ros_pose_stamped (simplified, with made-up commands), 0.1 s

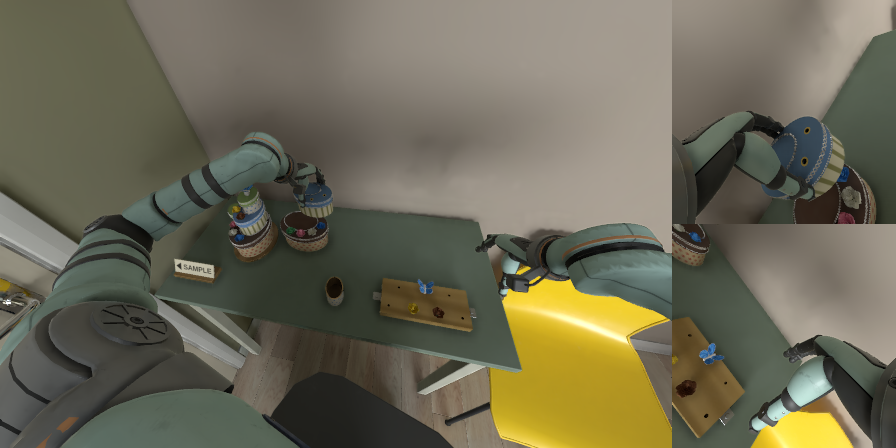R 471 -114 174, 1 0 -100, 90 43 1, 81, tips 13 -11 103, 18 88 105, 3 89 106. L 504 325 199, 11 -1 -99, -99 5 -11, 75, tips 12 4 105, 20 -84 105, 5 -84 106. Base. Head 27 42. Camera 126 39 581, 59 34 -74, 45 -89 -5
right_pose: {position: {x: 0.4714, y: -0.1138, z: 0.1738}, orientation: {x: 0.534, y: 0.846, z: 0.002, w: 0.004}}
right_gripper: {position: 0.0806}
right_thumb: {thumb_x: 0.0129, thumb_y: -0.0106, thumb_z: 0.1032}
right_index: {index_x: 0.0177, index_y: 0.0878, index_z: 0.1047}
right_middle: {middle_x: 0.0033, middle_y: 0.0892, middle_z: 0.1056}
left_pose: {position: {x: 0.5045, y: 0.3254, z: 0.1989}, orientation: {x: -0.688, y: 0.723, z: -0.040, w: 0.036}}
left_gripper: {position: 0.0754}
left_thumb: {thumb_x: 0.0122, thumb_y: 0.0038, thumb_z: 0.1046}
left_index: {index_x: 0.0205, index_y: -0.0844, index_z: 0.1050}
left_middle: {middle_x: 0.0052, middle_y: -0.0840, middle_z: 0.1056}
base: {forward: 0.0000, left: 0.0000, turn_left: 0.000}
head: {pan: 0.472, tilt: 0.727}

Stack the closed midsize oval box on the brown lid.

right_pose: {position: {x: 0.4714, y: -0.1141, z: 0.1738}, orientation: {x: 0.534, y: 0.846, z: 0.002, w: 0.004}}
right_thumb: {thumb_x: 0.0129, thumb_y: -0.0106, thumb_z: 0.1033}
right_index: {index_x: 0.0177, index_y: 0.0884, index_z: 0.1047}
right_middle: {middle_x: 0.0033, middle_y: 0.0893, middle_z: 0.1056}
left_pose: {position: {x: 0.5023, y: 0.3416, z: 0.1995}, orientation: {x: -0.735, y: 0.676, z: -0.038, w: 0.038}}
left_gripper: {position: 0.0604}
left_thumb: {thumb_x: 0.0128, thumb_y: -0.0143, thumb_z: 0.1059}
left_index: {index_x: 0.0196, index_y: -0.0737, index_z: 0.1068}
left_middle: {middle_x: 0.0050, middle_y: -0.0769, middle_z: 0.1063}
base: {forward: 0.0000, left: -0.0001, turn_left: 0.000}
head: {pan: 0.470, tilt: 0.727}
